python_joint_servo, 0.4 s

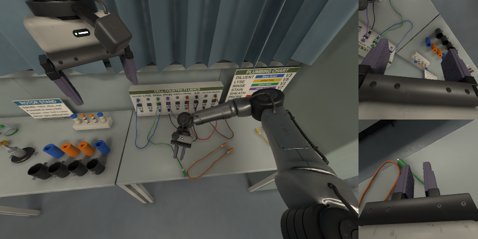R joints 90 57 -114 104 -36 66 -102, 413 -212 70, -45 67 -59, 83 56 0, 20. L joints 137 -2 -106 63 139 -98 62, 471 -76 478, 0 0 -100, 0 100 0, 94. Torso joints 254. Base. Camera 220 -51 603, 51 -44 -74, -65 -76 0
right.servo_j([1.576, 0.987, -1.986, 1.812, -0.636, 1.146, -1.775])
right.gripper.move(0.020)
left.servo_j([2.391, -0.028, -1.848, 1.102, 2.423, -1.717, 1.076])
left.gripper.move(0.094)
torso.move(0.254)
base.move(0.000, 0.000, 0.000)

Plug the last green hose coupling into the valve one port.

right.servo_j([1.573, 0.888, -1.981, 1.747, -0.671, 1.357, -1.920])
left.servo_j([2.390, -0.028, -1.848, 1.101, 2.423, -1.718, 1.075])
